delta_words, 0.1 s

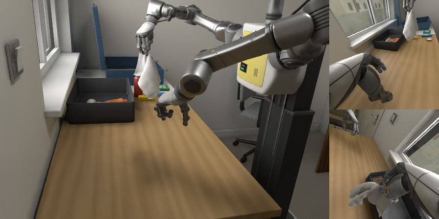R -84 227 1383, 4 100 6, -59 7 -80, 0, tips 18 48 132, 27 60 135, 6 57 134, -11 46 60. L 54 368 869, 20 93 32, 85 0 -53, 69, tips 12 -8 134, 25 -93 135, 7 -94 136, -11 -43 71. Base. Camera 551, 2 36 93, 100 -5 0

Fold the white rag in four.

R right 3 up 7 near 22 ccw 8t502521490i495487495m500491494r500500500 L left 9 up 7 away 1 tipaway 3 ccw 1 tipright 2 open 1t500500500i500500500m500500500r500500500 B500500500
